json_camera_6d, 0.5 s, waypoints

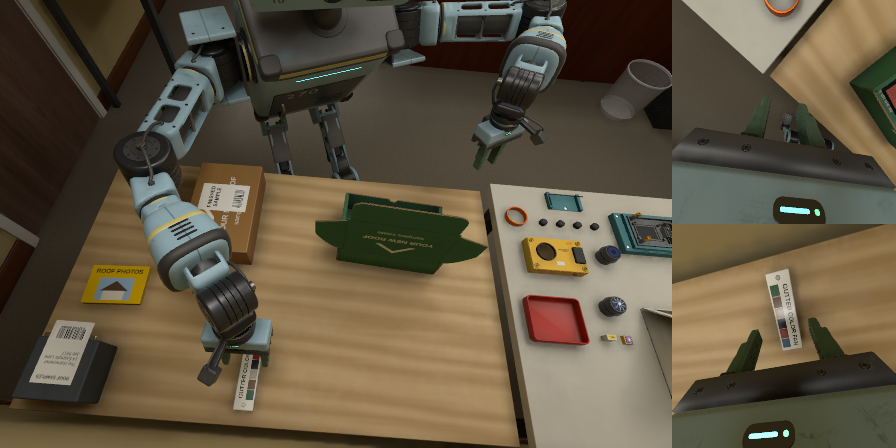R -175 262 674, -5 69 72, -100 -7 -1, 65. L 379 -159 879, 1 58 81, -90 37 -25, 36. Base. Camera 805, 5 -47 -88
{"right": {"position": [-0.175, 0.262, 0.674], "rotation": [-0.042, 0.717, -0.696, -0.998, -0.067, -0.008], "gripper": 0.065}, "left": {"position": [0.379, -0.159, 0.879], "rotation": [0.443, 0.727, -0.524, -0.896, 0.367, -0.249], "gripper": 0.036}, "base": [0.000, 0.000, 0.000]}

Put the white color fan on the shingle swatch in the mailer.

{"right": {"position": [-0.180, 0.309, 0.721], "rotation": [-0.067, 0.710, -0.701, -0.996, -0.090, 0.004], "gripper": 0.065}, "left": {"position": [0.379, -0.160, 0.879], "rotation": [0.438, 0.729, -0.525, -0.899, 0.363, -0.246], "gripper": 0.036}, "base": [0.000, 0.000, 0.000]}
